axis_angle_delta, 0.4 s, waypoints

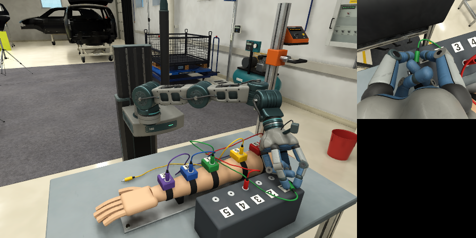R 844 164 126, 67 -22 -71, -69 -52 -50, 0, tips 0 -21 159, 25 0 159, 0 -16 129, 23 0 98. Base. Camera 1150 -339 552, -81 40 -42, 44 90 1

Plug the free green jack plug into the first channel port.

position: 0.0 -0.1 -0.3; rotation: -0.13 0.33 0.94 0.9; thumb: 0.0 2.1 -1.0; index: -1.4 0.0 -0.3; middle: 0.0 -0.2 -0.2; ring: 0.0 0.0 0.2
base: 0.0 0.0 -0.1
